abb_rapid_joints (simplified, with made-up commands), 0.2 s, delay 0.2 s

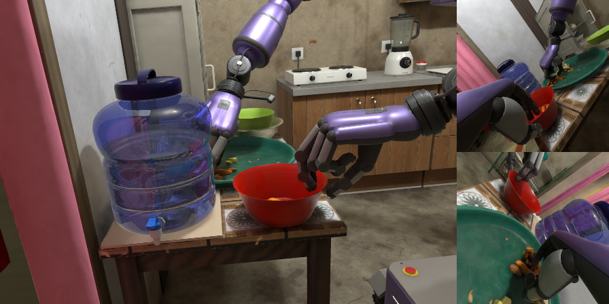R joints 102 26 -138 78 -18 10 91, 919 -202 29, 34 -5 -94, 25 97 4, 9, tips 30 56 195, 30 106 197, 11 76 126, -17 71 113, -38 69 102. L joints 20 35 -45 129 -1 -60 42, 660 125 88, 37 -16 -91, -85 34 -41, 24, tips 26 -57 218, 42 -108 219, 11 -105 219, -17 -70 116, -37 -69 104. Torso joints 402. Camera 891 860 427, -2 -95 -31, -100 5 -8
T_ROB_R: MoveAbsJ [102.0,25.7,-137.8,77.6,-18.2,9.6,91.2], v10, fine, tool0;
T_ROB_R: g_MoveTo 8.9;
T_ROB_R: Set_thumb [29.6,56.1,194.9];
T_ROB_R: Set_index [30.3,106.4,196.8];
T_ROB_R: Set_middle [11.2,75.8,126.0];
T_ROB_R: Set_ring [-17.2,70.8,112.7];
T_ROB_R: Set_little [-37.7,68.9,101.6];
T_ROB_L: MoveAbsJ [19.5,35.2,-45.4,129.4,-0.6,-60.5,42.0], v10, fine, tool0;
T_ROB_L: g_MoveTo 23.6;
T_ROB_L: Set_thumb [26.2,-56.6,217.6];
T_ROB_L: Set_index [41.5,-107.6,219.2];
T_ROB_L: Set_middle [11.2,-105.3,219.2];
T_ROB_L: Set_ring [-17.4,-69.9,115.7];
T_ROB_L: Set_little [-37.0,-68.6,104.2];
Set_torso [401.9];

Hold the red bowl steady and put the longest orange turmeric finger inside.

T_ROB_R: MoveAbsJ [100.2,25.9,-136.7,76.6,-18.5,9.7,90.0], v40, fine, tool0;
T_ROB_R: g_MoveTo 10.5;
T_ROB_R: Set_thumb [29.6,55.5,195.8];
T_ROB_R: Set_index [30.3,109.2,197.9];
T_ROB_R: Set_middle [11.2,75.8,130.0];
T_ROB_R: Set_ring [-17.2,70.7,115.9];
T_ROB_R: Set_little [-36.4,68.8,104.7];
T_ROB_L: MoveAbsJ [19.4,35.3,-45.4,129.4,-0.9,-60.2,42.2], v10, fine, tool0;
T_ROB_L: g_MoveTo 11.0;
T_ROB_L: Set_thumb [26.3,-62.9,217.6];
T_ROB_L: Set_index [41.5,-100.6,219.2];
T_ROB_L: Set_middle [11.1,-97.1,219.2];
T_ROB_L: Set_ring [-17.3,-70.2,115.6];
T_ROB_L: Set_little [-37.0,-69.0,104.2];
